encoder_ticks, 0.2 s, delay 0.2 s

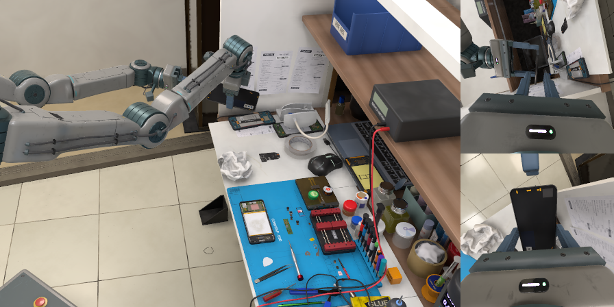R joints 62 9 43 18 -91 65, 846 -309 167, 26 21 -94, 90 31 32, 78. L joints 55 -20 26 77 -51 -23, 811 -205 168, 35 -93 -11, 26 21 -94, 26. Torso joints 728. Camera -264 -1018 1040, 64 41 -65, 56 -83 3
2752,2154,2535,2255,1016,2788,78,2672,1824,2345,2921,1467,1785,26,728

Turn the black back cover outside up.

2737,2142,2568,2250,1002,2802,74,2672,1824,2346,2920,1466,1786,26,728
